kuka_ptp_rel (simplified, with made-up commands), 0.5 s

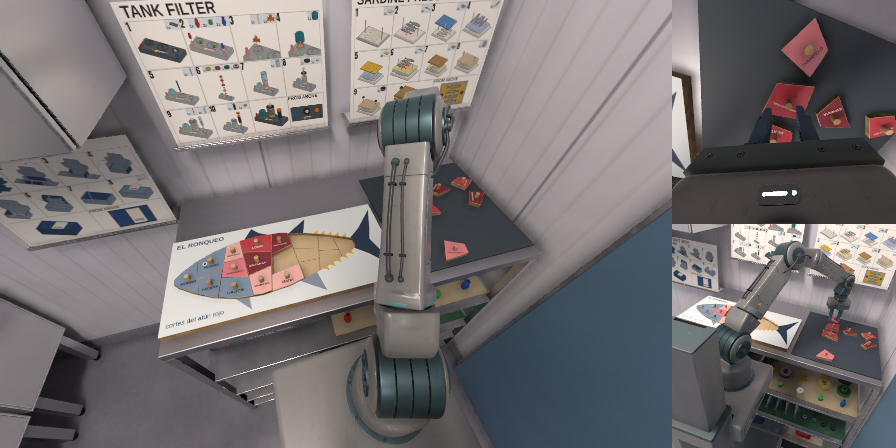R joints 17 46 -26 75 21 64 -67, 578 -330 73, 0 0 -100, 36 -93 0, 33. Torso joints 532. Base. Head -17 49. Camera -2 127 640, 63 -19 -75, -29 -96 0

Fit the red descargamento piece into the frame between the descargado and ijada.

PTP_REL {A1 0.94, A2 1.84, A3 -0.02, A4 -2.24, A5 0.54, A6 0.76, A7 1.50}
